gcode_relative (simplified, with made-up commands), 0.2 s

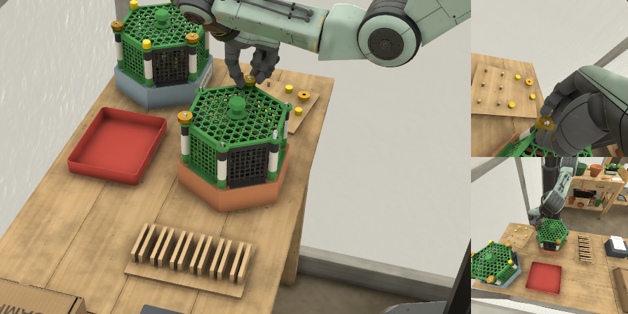R 282 -528 186, -2 0 -100, -100 1 2, 21, tips 20 36 148, 31 77 149, 8 75 149, -14 52 68. Camera 1018 432 1038, -44 -60 -67, -82 57 3

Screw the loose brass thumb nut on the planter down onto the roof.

G91 G1 X-0.7 Y0.2 Z0.3 A-0.3 B-0.3 C3.0 S19.6
M100 (thumb) -2.0 -12.1 3.0
M100 (index) 1.0 7.0 2.0
M100 (middle) 0.8 5.0 2.0
